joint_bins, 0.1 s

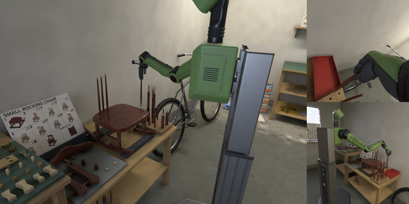R joints 41 39 65 -81 45, 589 -576 361, 3 -7 -100, 42 -90 7, 0, tips 15 41 125, 24 56 126, 6 55 126, -10 41 60. Torso joints 764. Base. Camera 17 917 838, 27 -88 -39, -95 -31 3

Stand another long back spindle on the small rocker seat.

133 123 134 123 119 0 128 128 128 128 128 128 128 128 128 128 128 128 128 128 128 128
